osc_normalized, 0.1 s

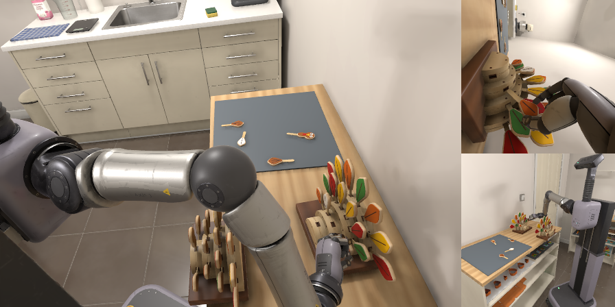R 269 -599 108, 73 -44 -52, 68 49 54, 15, tips 13 20 104, 13 58 105, 5 37 56, -9 35 49. Base. Camera -118 -606 712, 62 41 -67, 47 -87 -11

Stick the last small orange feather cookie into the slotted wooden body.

[0.013, 0.007, -0.006, -0.018, -0.004, 0.014, 0.99, 0.000, 0.000, 0.000, 0.000, 0.000, 0.000, 0.000, 0.000, 0.000, 0.000, 0.000, 0.000, 0.000, 0.000, 0.000]
